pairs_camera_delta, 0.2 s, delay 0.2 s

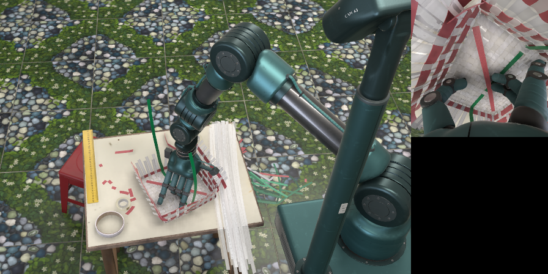R -64 151 1687, -5 72 70, -43 61 -66, 44, tips 0 -32 128, 35 98 134, 12 30 130, -12 30 130, -35 98 134. Camera 1339, 2 -69 -73

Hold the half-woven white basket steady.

position x=+0 y=+0 z=+0 grip=-10 thumb thumb_x=+0 thumb_y=+7 thumb_z=+0 index index_x=+0 index_y=+5 index_z=-4 middle middle_x=+0 middle_y=-6 middle_z=+0 ring ring_x=+0 ring_y=-6 ring_z=+0 little little_x=+0 little_y=+5 little_z=-4
